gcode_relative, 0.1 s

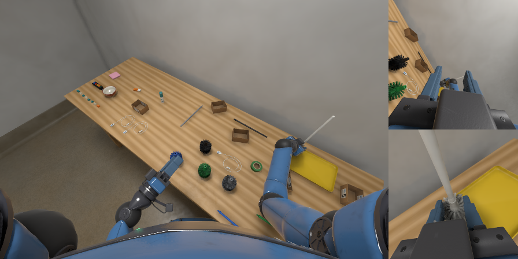R 536 -601 939, 33 -77 -55, -92 -39 0, 41. L 340 66 1177, 79 -61 4, -35 -40 85, 46. Base. Head 0 55. Camera 102 0 1716, 57 0 -82, 0 -100 0

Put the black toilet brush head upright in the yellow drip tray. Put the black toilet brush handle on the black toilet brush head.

T1 G91 G1 X-0.9 Y1.5 Z0.8
